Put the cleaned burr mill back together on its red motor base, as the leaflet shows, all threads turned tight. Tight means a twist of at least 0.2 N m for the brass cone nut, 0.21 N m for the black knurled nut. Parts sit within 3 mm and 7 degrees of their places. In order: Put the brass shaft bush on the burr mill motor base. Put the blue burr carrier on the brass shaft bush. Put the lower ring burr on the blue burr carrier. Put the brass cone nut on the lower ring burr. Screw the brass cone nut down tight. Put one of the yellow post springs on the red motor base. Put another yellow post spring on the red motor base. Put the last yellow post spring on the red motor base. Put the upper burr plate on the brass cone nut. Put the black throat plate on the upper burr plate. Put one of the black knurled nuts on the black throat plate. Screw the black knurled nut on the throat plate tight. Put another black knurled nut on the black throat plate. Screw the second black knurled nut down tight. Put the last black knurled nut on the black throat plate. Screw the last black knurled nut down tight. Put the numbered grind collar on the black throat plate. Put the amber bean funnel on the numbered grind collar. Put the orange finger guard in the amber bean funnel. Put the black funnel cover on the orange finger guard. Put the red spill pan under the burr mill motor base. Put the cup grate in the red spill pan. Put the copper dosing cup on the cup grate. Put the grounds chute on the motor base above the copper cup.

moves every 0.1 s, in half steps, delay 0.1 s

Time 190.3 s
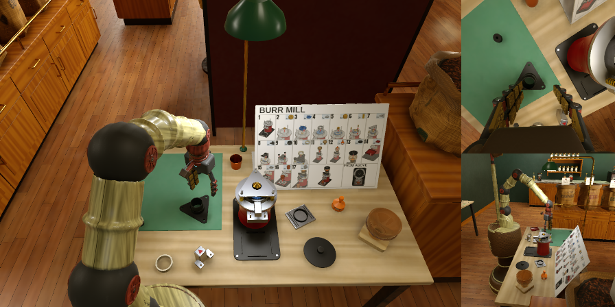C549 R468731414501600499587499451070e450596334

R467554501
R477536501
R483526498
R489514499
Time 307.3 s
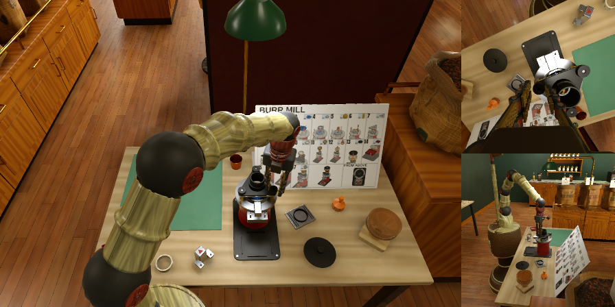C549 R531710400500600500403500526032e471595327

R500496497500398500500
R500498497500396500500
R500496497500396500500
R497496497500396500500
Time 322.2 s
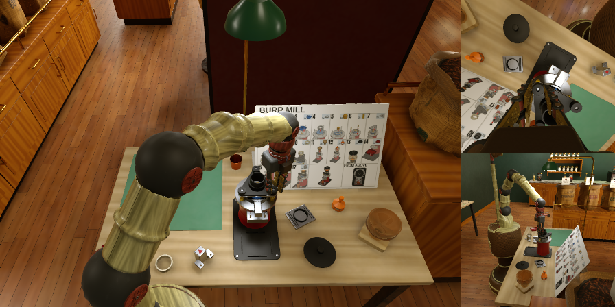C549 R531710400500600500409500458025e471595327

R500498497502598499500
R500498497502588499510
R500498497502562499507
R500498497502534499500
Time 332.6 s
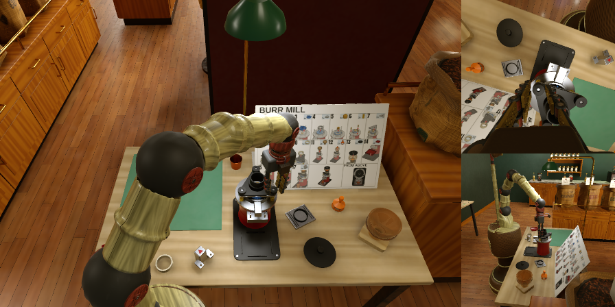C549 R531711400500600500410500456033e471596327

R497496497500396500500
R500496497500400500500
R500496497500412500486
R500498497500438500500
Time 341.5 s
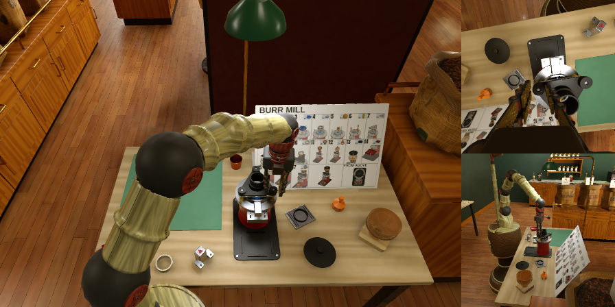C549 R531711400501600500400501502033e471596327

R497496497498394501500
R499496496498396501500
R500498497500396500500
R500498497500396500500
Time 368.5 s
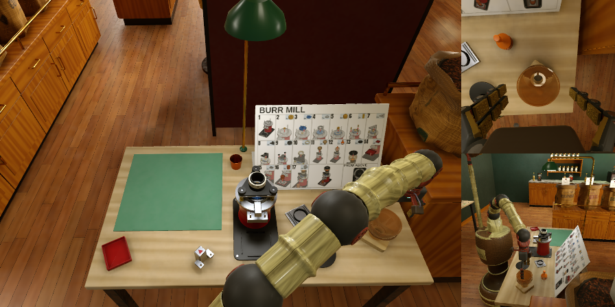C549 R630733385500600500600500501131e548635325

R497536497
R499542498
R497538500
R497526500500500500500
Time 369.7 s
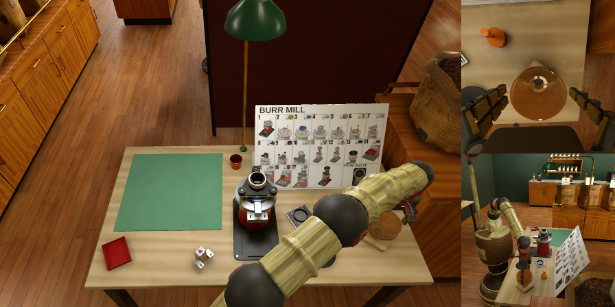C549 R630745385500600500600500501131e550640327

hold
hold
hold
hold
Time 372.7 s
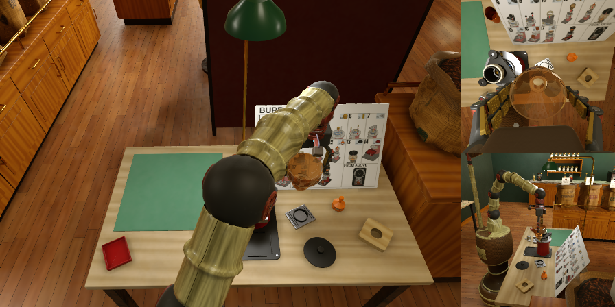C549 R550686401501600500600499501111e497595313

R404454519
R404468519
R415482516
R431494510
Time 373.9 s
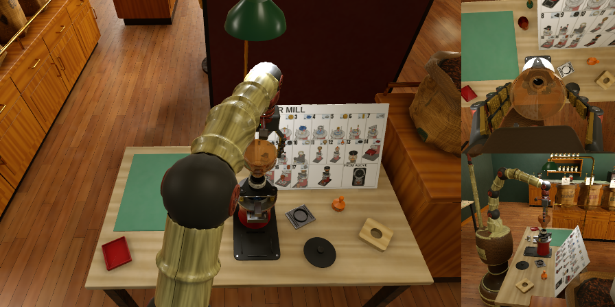C549 R517679408500600500600500501111e485591311

hold
hold
R502496496
R505496493
hold
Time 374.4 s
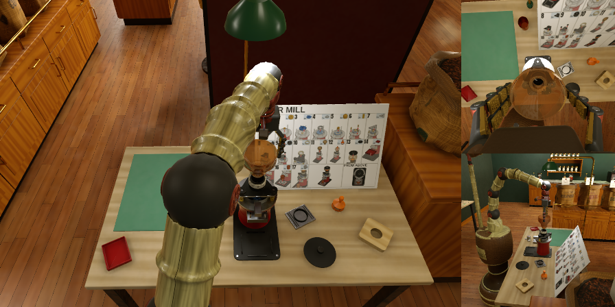C549 R517679408500600500600500501111e485591311

hold
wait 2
R500498497
R499500496
R499504496
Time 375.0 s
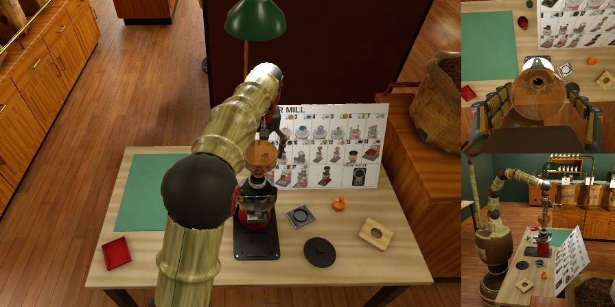C549 R517679408500600500600500501111e485591311

R500506497
R500508497
R500506497
R500506497
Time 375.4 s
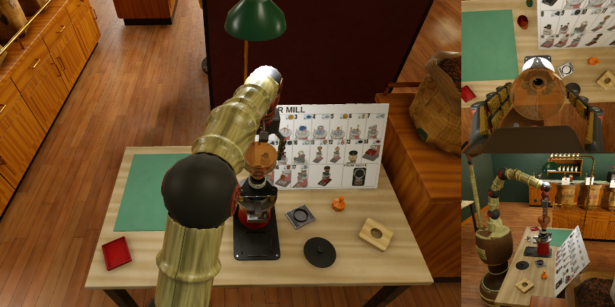C549 R517681408500600499600500501111e485591311

R500506497
R500506497
R502506496
R502506496
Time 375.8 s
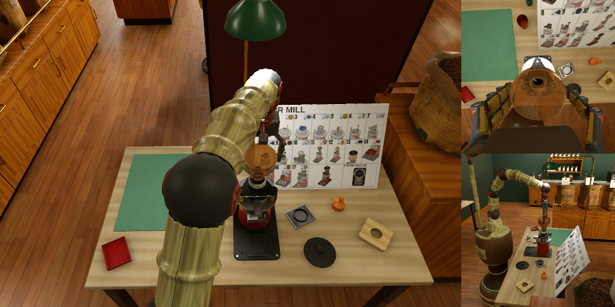C549 R517683408500600500600500501111e485591311

R500506497
R500506497
R500506497
R500506497
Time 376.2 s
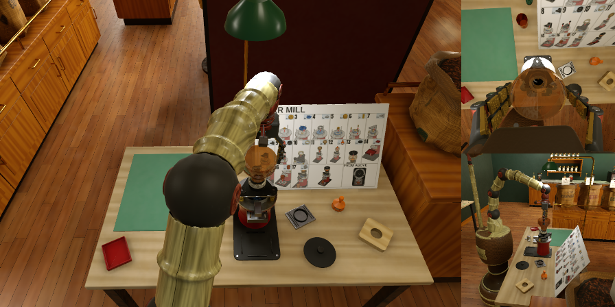C549 R517686408500600499600500501111e486592312

R500506497
R502506496
R502506496
R499506496
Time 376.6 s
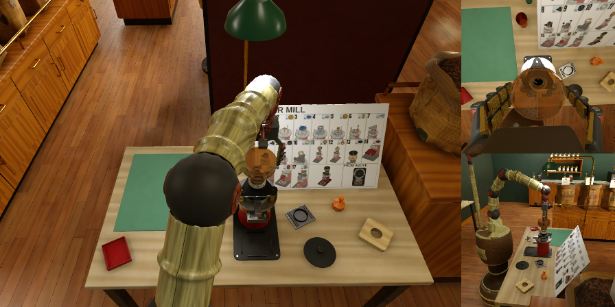C549 R517688408500600500600500501111e486592312

R500504497
hold
hold
R500496497
hold
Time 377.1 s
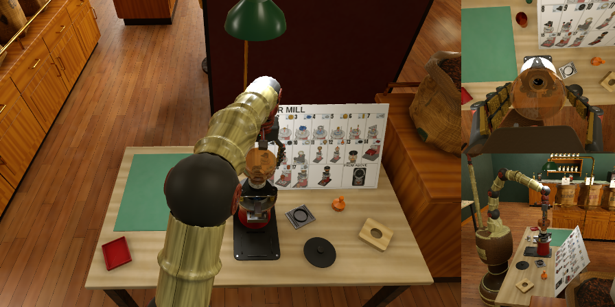C549 R517688408500600500600500501111e486592312

hold
hold
R500498497500500500510
hold
hold
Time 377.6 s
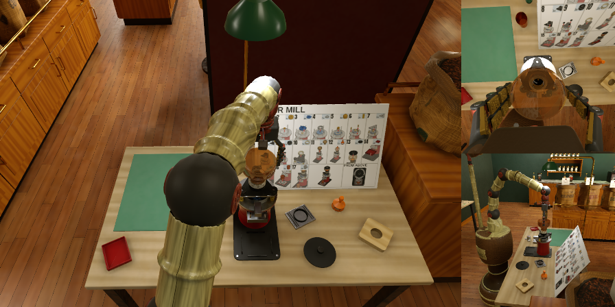C549 R517688408500600499600500501111e486592312

hold
hold
hold
hold
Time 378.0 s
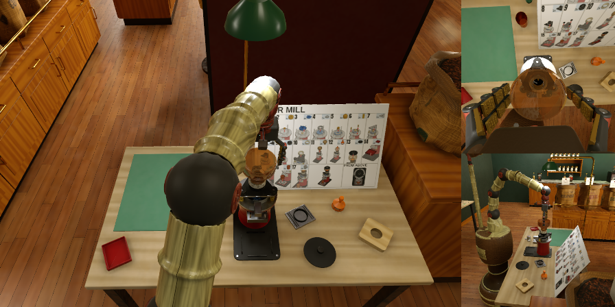C549 R517689408500600499600500501121e486592312

hold
R502482496
R502466496
R506444498
R516436500500500500460
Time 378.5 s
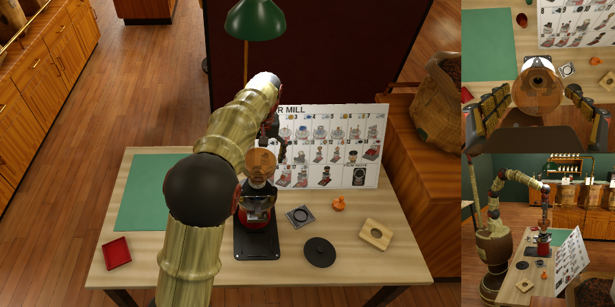C549 R517684408500600499600500501121e486592312

R541446503503500500460
R568468504504500499460
R593484507506500501500
R607496508506502501460
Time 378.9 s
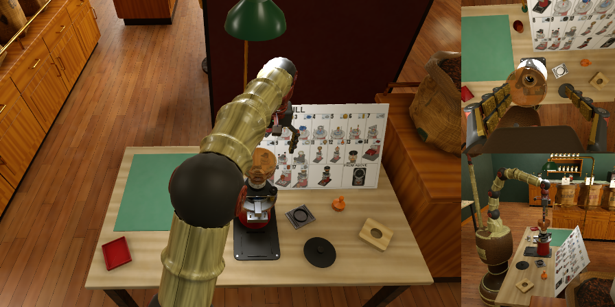C549 R528675409500600502600500501116e488591312

R613508509507502499460
R608520510509500498460
R596542507506500498460
R585562506506500498460
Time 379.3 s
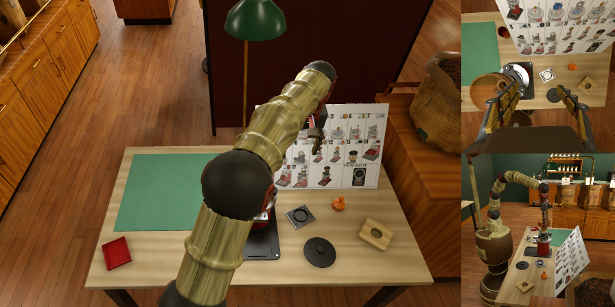C549 R551678412499600506600501501082e498596317

R575578506506500498460
R571584504506500498500
R568588504506500498500
R568588504506500498500
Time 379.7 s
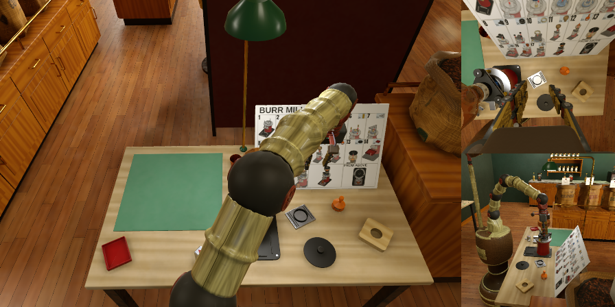C549 R567695413499600509600501501046e508602322

R568586504506500498500
R568588507
R568588507506500498500
R568588507506500498500
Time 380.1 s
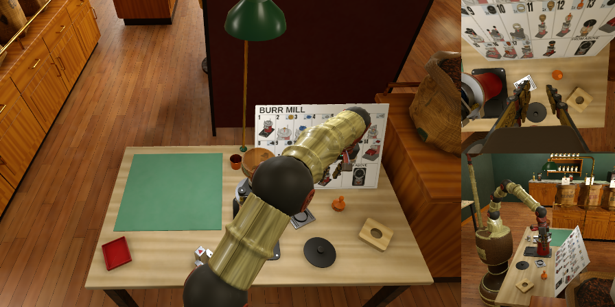C549 R582714415499599512600501501038e518612328

R565584504506500498500
R561580505
R551570505504500499500
R542558504504500499500
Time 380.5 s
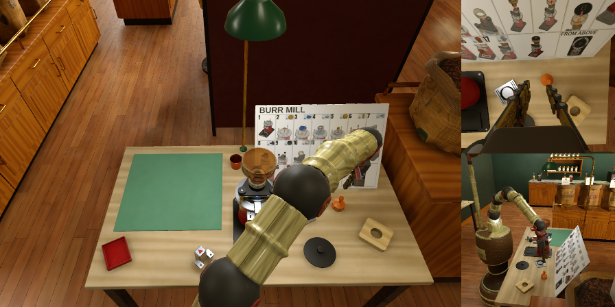C549 R595730416499599515600501501038e529624333

R530540502
R520526502503500497500
R511514501
R504508499
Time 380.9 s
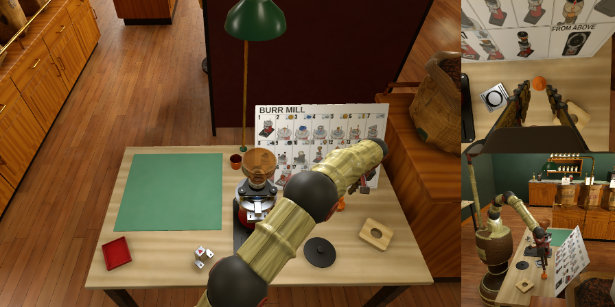C549 R603741417499599517600501501038e535632335

hold
hold
hold
hold
hold
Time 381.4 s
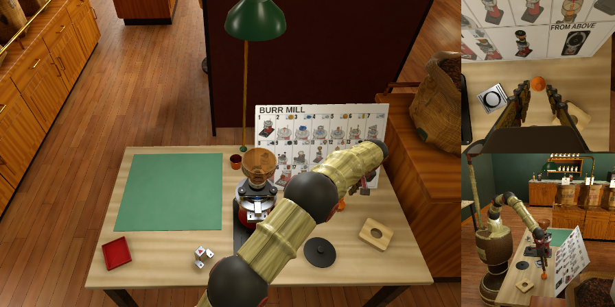C549 R603742417500599517600500501038e536633335

R497496500
R496496501
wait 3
R499508498
R499520498
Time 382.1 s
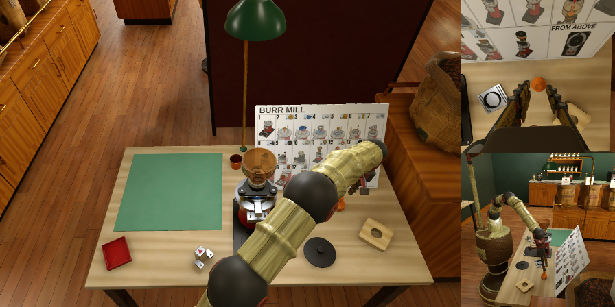C549 R603742417500599517600500501038e536633335

R497534500
R497536500
R496530498
R499518498
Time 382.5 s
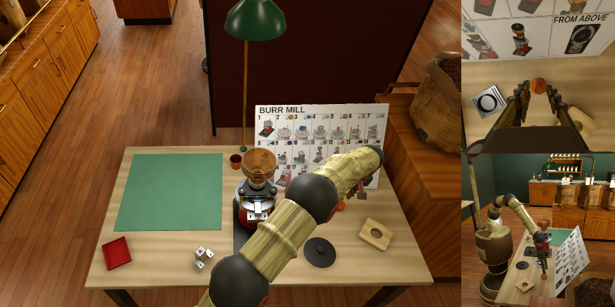C549 R603749417499599517600500501038e537636337

R499508498
R499504498
R497500500
hold
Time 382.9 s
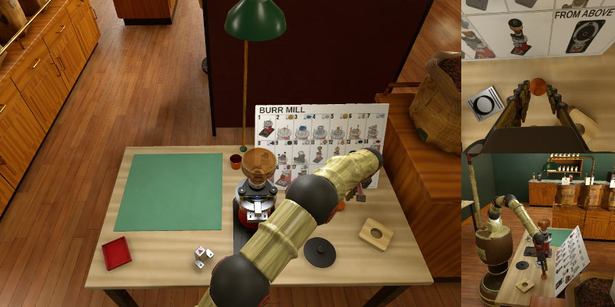C549 R603752417500599517600500501038e538638337

R497498500500500500470
hold
hold
hold
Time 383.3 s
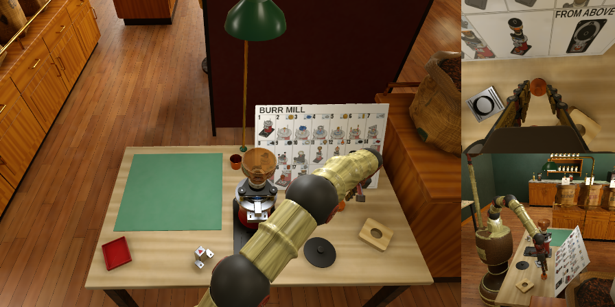C549 R603752417499599517600500501038e538638337

hold
hold
hold
hold
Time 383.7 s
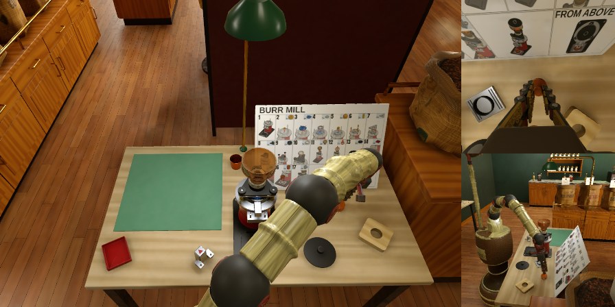C549 R603752417499599517600500501018e538638337

hold
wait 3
R496480498
R490460498
R475434495
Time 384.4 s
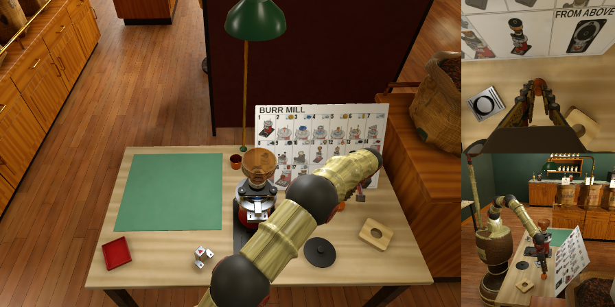C549 R603751417499599517600500501017e537637337

R457420494
R442410493
R434408492
R432408493
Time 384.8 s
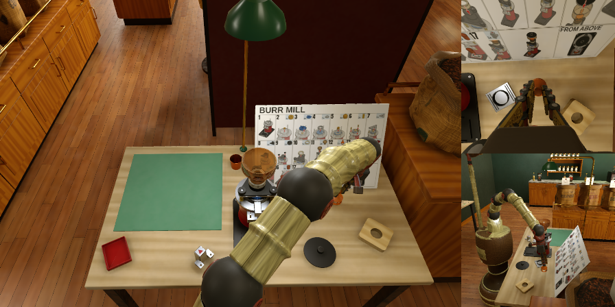C549 R595736416500598518600500501017e530625333

R433408490
R431410492
R431408492
R431408492
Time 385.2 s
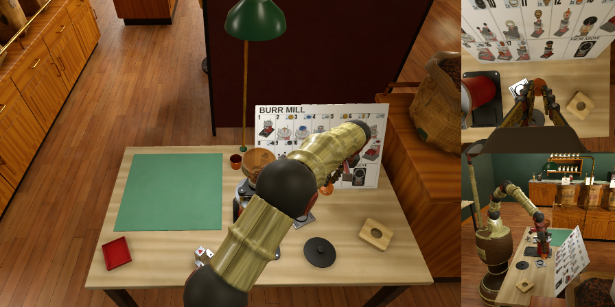C549 R581717414500598518600500501017e519612326

R434408492
R433410490
R434408492
R434408492501500502500
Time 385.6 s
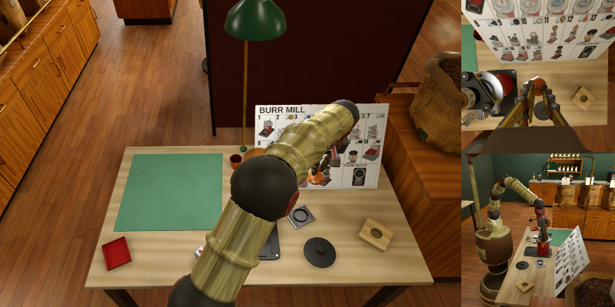C549 R567699413500598517600500501017e508601319

R433408490
R433408490
R434408492
R434414492
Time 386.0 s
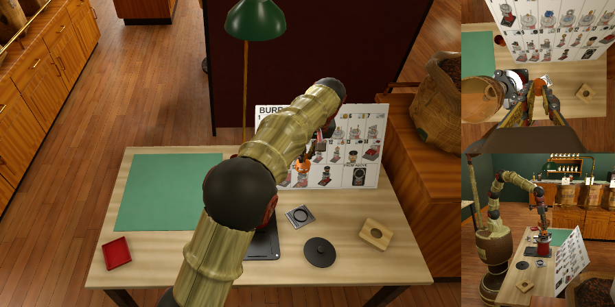C549 R553680411500598518600500500017e498594311

R434424492
R426444491
R415468487
R409488487
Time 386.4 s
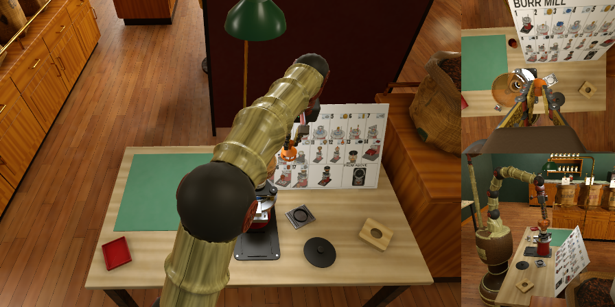C549 R538665410500598518600500501017e490589305

R412498487
R430516487
R451532491
R475546495
